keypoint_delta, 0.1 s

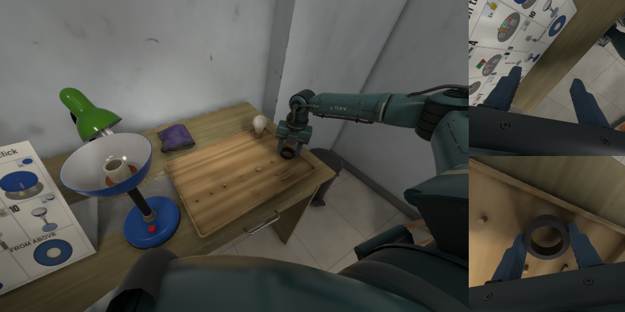R 203 472 494, 0 100 0, 93 0 -35, 52. L -465 201 111, -1 100 1, 80 1 -60, 64. Base. Head -22 45. Camera 502, 0 71 71, 100 0 0

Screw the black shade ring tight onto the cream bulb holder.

R483467490508500492492500508 L500500499
